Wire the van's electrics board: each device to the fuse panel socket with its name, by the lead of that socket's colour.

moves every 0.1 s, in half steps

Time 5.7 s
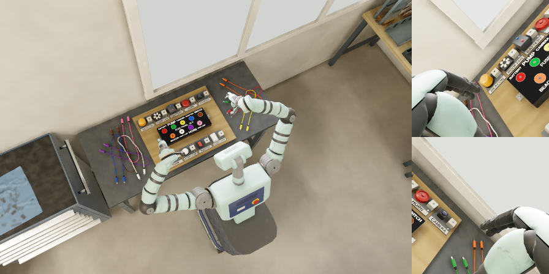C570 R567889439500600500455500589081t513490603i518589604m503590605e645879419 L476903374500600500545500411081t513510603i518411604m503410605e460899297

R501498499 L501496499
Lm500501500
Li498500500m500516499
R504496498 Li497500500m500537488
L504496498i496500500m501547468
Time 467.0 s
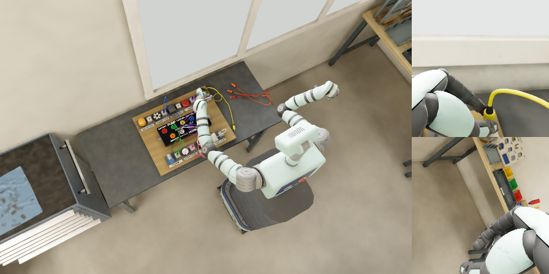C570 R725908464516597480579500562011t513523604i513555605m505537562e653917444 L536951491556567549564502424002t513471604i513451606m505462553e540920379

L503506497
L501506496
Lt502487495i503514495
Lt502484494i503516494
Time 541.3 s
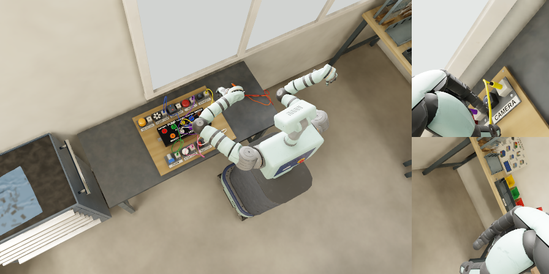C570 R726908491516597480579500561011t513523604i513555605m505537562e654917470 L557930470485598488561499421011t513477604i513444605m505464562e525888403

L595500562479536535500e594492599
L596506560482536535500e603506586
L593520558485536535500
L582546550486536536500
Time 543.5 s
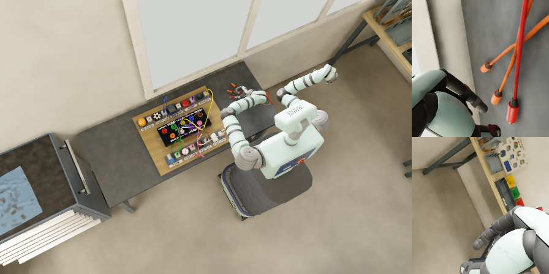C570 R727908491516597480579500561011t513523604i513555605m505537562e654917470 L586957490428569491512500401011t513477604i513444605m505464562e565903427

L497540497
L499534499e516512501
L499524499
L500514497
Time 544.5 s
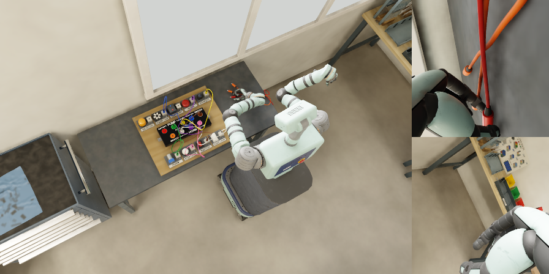C570 R727908491516597480579500561011t513523604i513555605m505537562e654917470 L586966491427568491513500401010t512477604i512444606m505464562e568906426

Lt501495500i501506500
Lt500496500i501508499
Lt500496500i501509499
Lt500496500i501509499
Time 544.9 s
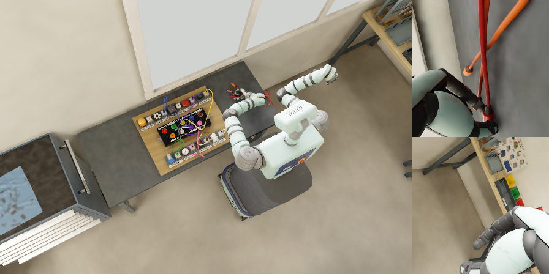C570 R727909491516597480579500561011t513523604i513555605m505537562e654917470 L586966491427568491513501401004t512472604i513448606m505464562e568906426

Lt500499500
Lt501492498i502512496m500500499
Lt502484494i504520492m500500497
Lt503477490i505526487
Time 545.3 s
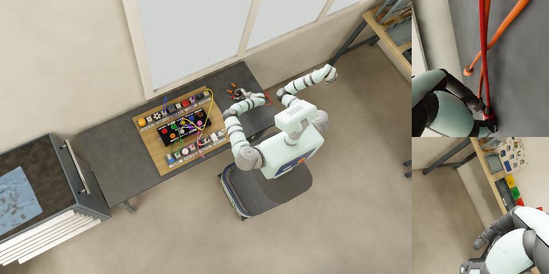C570 R727908491516597480579500561011t513523604i513555605m505537562e654917470 L586965491427568491513501401001t512470604i514450607m505463561e568906426

L500500494m500500497
L501496496i502526487m500500497
L500480497
L498464496t504481492i503522490m500500497
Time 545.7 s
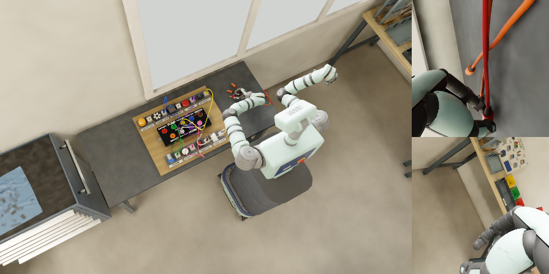C570 R727909491516597480579500561011t513523604i513555605m505537562e654917470 L586964491427568491513500401000t511470604i514451606m505463557e567905426

L500454494t504488496i502516494
L500444497t503490497i501513496m500500497
L500446497500498500500
L500458497
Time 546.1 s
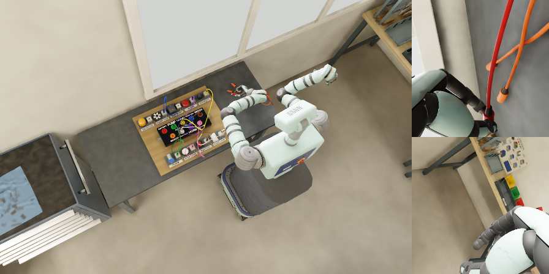C570 R727908491516597480579500561011t513523604i513555605m505537562e654917470 L586953490428568490514500401001t512471604i513451606m505463554e564901427

L499474499t502488496m500499499e496482504
hold
hold
hold
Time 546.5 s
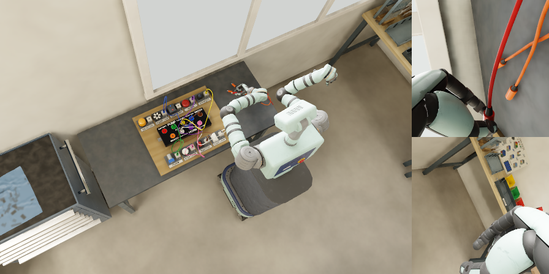C570 R727908491516597480579500561011t513523604i513555605m505537562e654917471 L586950491428568490514500401002t512471604i513451606m505462553e564899428

L500472494507500498500
L500446494514500496500
L498418493525500496500
L500394492538502494500t501486495i503516494m500500499
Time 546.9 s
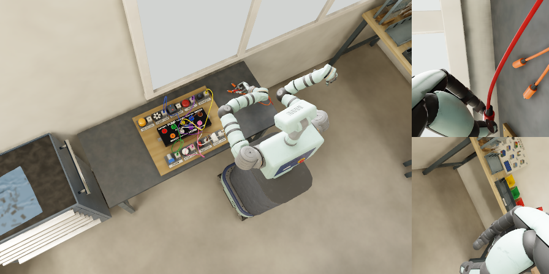C570 R727909491516597480579500561011t513523604i513555605m505537562e654917471 L586940490429571498514511402002t512471604i513451606m505462553e559895427

L504382490545504492500t501484494i503518493e461456492
L508378488545504492500t502481493i504520491e469456493
L511376485545504492500t503479492i504522490e476460494
L513378485545506492500t503477491i504524489e481466494
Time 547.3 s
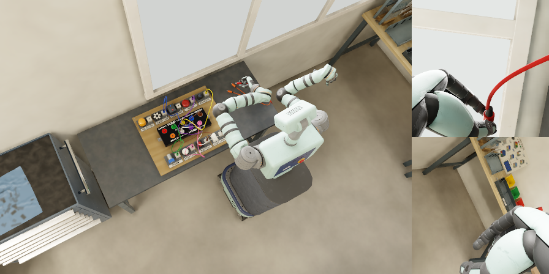C570 R726909491516597480579500561011t513523604i513555605m505537562e654917471 L588914489435572525512542410001t511471604i513452606m506462552e552886425

L518380484546508494500t504476489i505524488e488468495
L522380482545508495500e494466497
L522382482545508495500t506477490e496464499
L522382482547510496500e497458497
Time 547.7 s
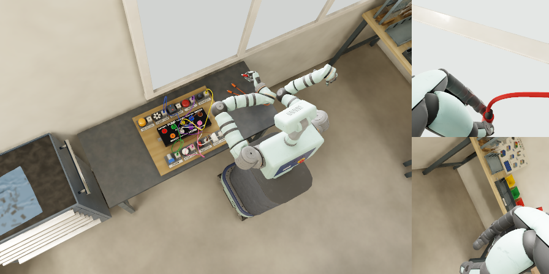C570 R727909491516597480579500561011t513523604i513555605m505537562e654917471 L592887487441562552510570429000t508470604i514452606m506462552e549878425

L522382482545512498500e497450494
L522382482545512498500e498442493
L523384483547512499500e500438492
L523386483543512501500t508477490i504523489e502432489
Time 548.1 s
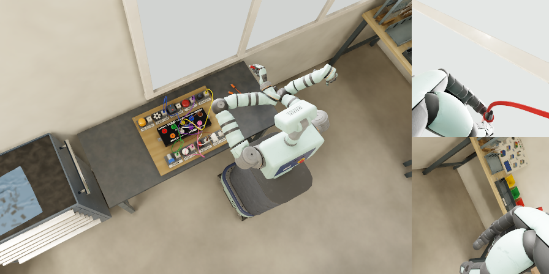C570 R726908491516597480579500561011t513523604i513555605m505537562e654917470 L598861485448541575506590456000t507471604i514453606m506462552e549866423

L522384485528510501500e509428487
L522382485516506501500e512430487
L523380486e522422482
L525380485t509477491e524422479
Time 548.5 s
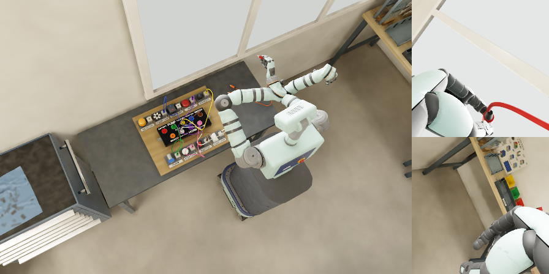C570 R726908491516597480579500561011t513523604i513555605m505537562e654916470 L603835482452529583504595469000t507470604i515453606m506462552e553850420

L525382485e527432479
L522384488e529432475
L519400488e529444477
L515416487t510477490i503522489e525458482
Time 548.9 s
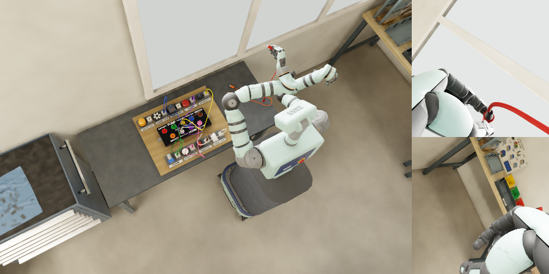C570 R727908491516597480579500561011t513523604i513555605m505537562e654917470 L608811480452529583505595469000t508470604i515453606m506462552e560835415

L511440491e518472486
L505460494e511480488
L501480496
L500492494
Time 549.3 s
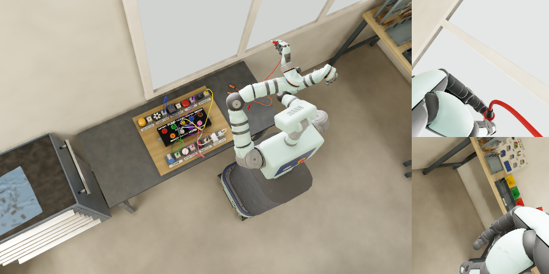C570 R727909491516597480579500561011t513523604i513555605m505537562e654917470 L610802479452529583504595469001t511471604i514452606m506462552e563830413

hold
hold
hold
hold
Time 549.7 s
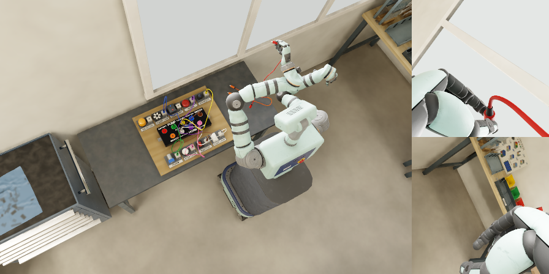C570 R726908491516597480579500561011t513523604i513555605m505537562e654917470 L610802479452529583504595469001t513471604i514452606m506462552e563830413

hold
hold
Lt503476490
hold
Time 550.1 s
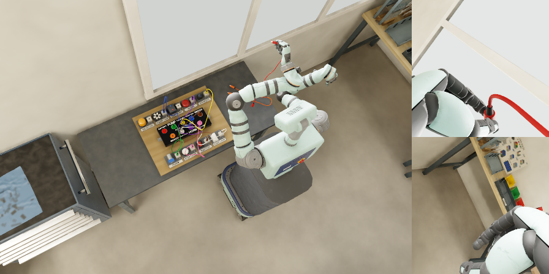C570 R727908491516597480579500561011t513523604i513555605m505537562e654917470 L610802479452529583504595469001t514471604i514452606m506462552e563830413

hold
hold
hold
hold
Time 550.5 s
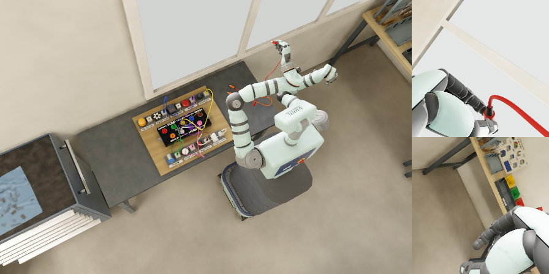C570 R727908491516597480579500561011t513523604i513555605m505537562e654917470 L610802479452529583504595469001t513471605i514452606m506462552e563830413

hold
Lt502476489
hold
hold
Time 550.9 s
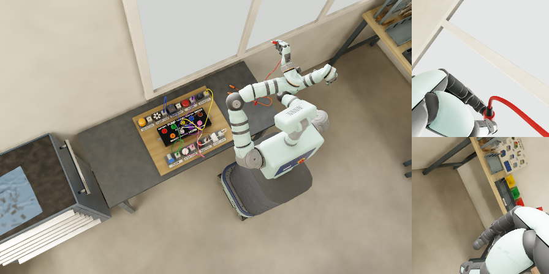C570 R727908491516597480579500561011t513523604i513555605m505537562e654917470 L610802479452529583504595469001t511471604i514452606m506462552e563830413

hold
hold
hold
hold
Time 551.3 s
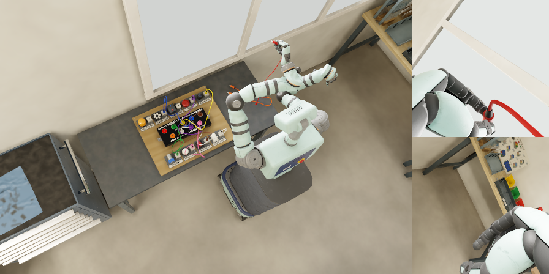C570 R727908491516597480579500561011t513523604i513555605m505537562e654917470 L610802479452529583504595469001t509470604i514452606m506462552e563830413

hold
hold
hold
hold
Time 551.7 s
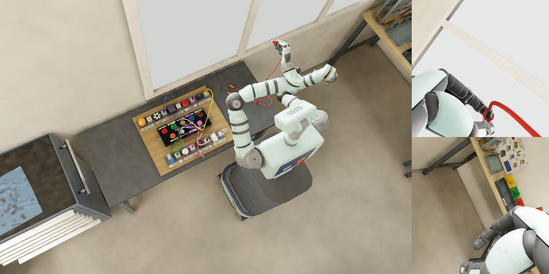C570 R727908491516597480579500561011t513523604i513555605m505537562e654917470 L610802479452529583504595469000t508470604i514452606m506462552e563830413

Lt508477490
hold
hold
hold
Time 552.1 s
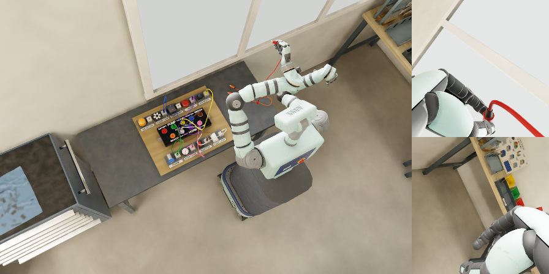C570 R727908491516597480579500561011t513523604i513555605m505537562e654917470 L610802479452529583504595469001t509470604i514452606m506462552e563830413

hold
hold
hold
hold
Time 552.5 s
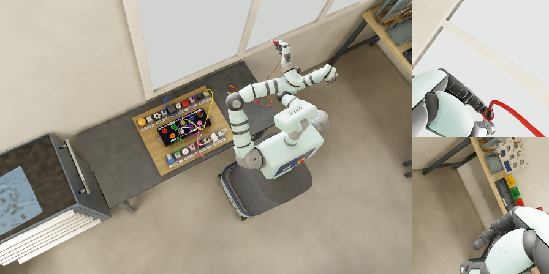C570 R727908491516597480579500561011t513523604i513555605m505537562e654917470 L610802479452529583504595469001t509470604i514452606m506462552e563830413

hold
hold
hold
hold
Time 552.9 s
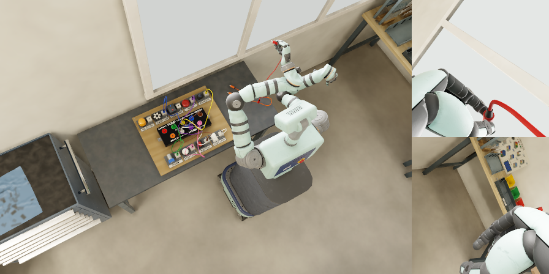C570 R727908491516597480579500561011t513523604i513555605m505537562e654917470 L610802479452529583504595469001t509470604i514452606m506462552e563830413

hold
hold
hold
hold
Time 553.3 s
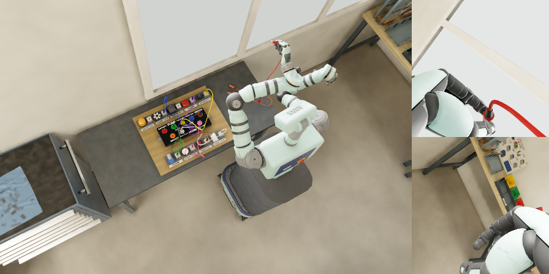C570 R727908491516597480579500561011t513523604i513555605m505537562e654917470 L610802479452529583504595469001t509470604i514452606m506462552e563830413

hold
hold
hold
hold
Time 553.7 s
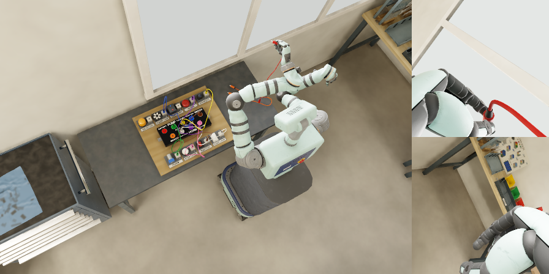C570 R727908491516597480579500561011t513523604i513555605m505537562e654917470 L610802479452529583504595469001t509470604i514452606m506462552e563830413

hold
hold
hold
Lt508476490i504522490
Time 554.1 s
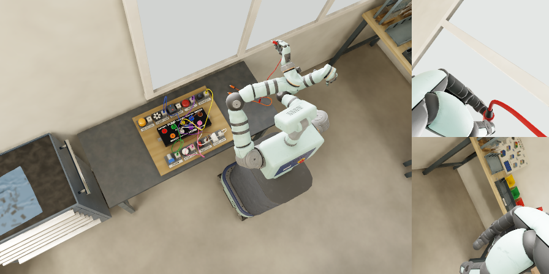C570 R727908491516597480579500561011t513523604i513555605m505537562e654917470 L610802479452529583504595469001t509470604i514452606m506462552e563830413

hold
hold
hold
hold
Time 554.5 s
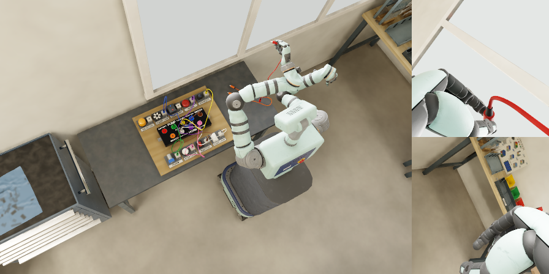C570 R727908491516597480579500561011t513523604i513555605m505537562e654917470 L610802479452529583504595469001t512471604i513452606m506462552e563830413

hold
hold
hold
hold
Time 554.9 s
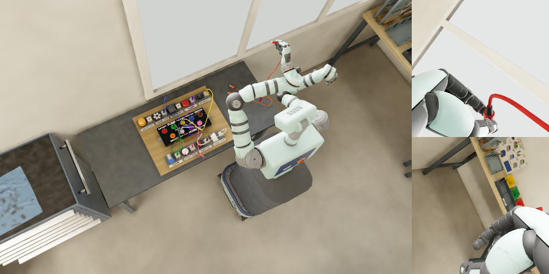C570 R727908491516597480579500561011t513523604i513555605m505537562e654917470 L610802479452529583504595469001t513471604i513452606m506462552e563830413

hold
Lt503476489
hold
hold
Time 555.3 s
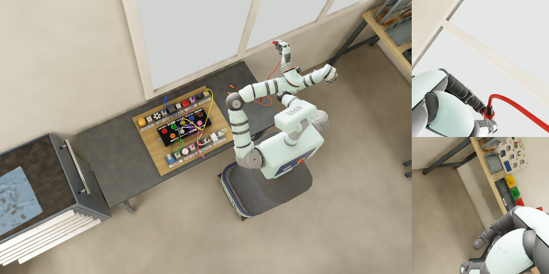C570 R727908491516597480579500561011t513523604i513555605m505537562e654917470 L610802479452529583504595469001t512470604i513451606m506462552e563830413

hold
hold
hold
L485512489
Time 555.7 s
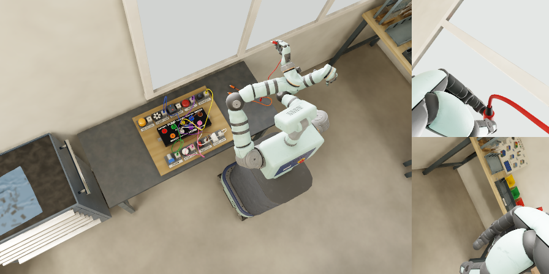C570 R727908491516597480579500561011t513523604i513555605m505537562e654917470 L610802479452529583504595469001t512470604i513451606m506462552e563830413

L469528480
L450546471
L435564468
L428572467497502497500e420546481
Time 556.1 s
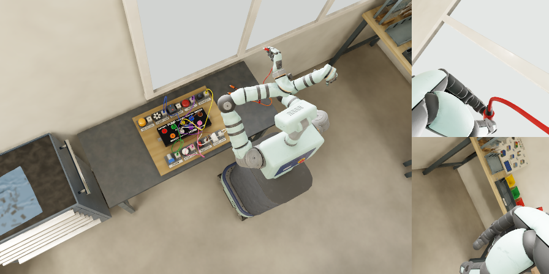C570 R727909491516597480579500561011t513523604i513555605m505537562e654917470 L600812475452529583504595469001t512470604i513451606m506462552e551837412

L425574470491504495500e421546471
L425574475484504491500t503476490i505524489e423544463
L423574481478506488500e423544451
L423574487477508484500e425544443
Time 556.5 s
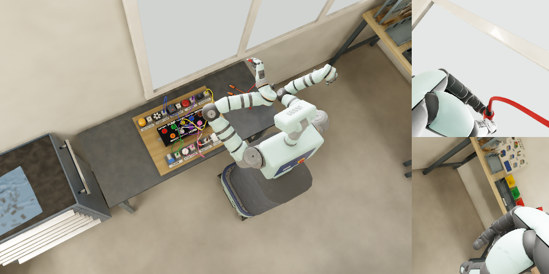C570 R726908491516597480579500561011t513523604i513555605m505537562e654917471 L583830470458540582508591459001t511470604i513451606m506462552e533847404

L423574490476508481500
L423574492476508481500
L423574495478508480500
L423574495478506480500
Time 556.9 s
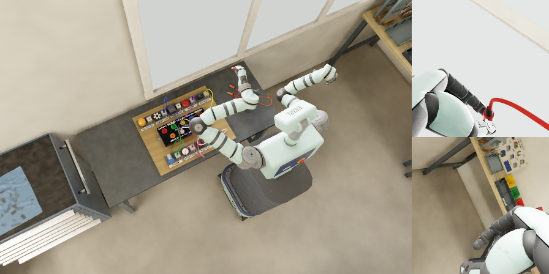C570 R726908491516597480579500561011t513523604i513555605m505537562e654917470 L567848469471559575517581443001t510470604i513451606m506462552e519858389

L425574494479506478500
L426574495480506477500
L425574497482504475500
L423574495482504473500e482528427
